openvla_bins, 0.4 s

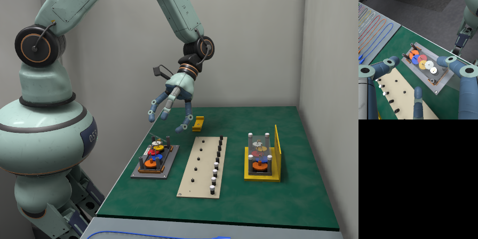R -40 4 959, -40 87 -28, -1 30 95, 79, tips 0 -48 147, 41 24 147, -42 24 147. Base. Camera 475, -8 -92 -38

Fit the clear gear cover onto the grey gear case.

123 139 127 128 101 144 142 128 128 128 128 128 128 128 128 128 128 128 128
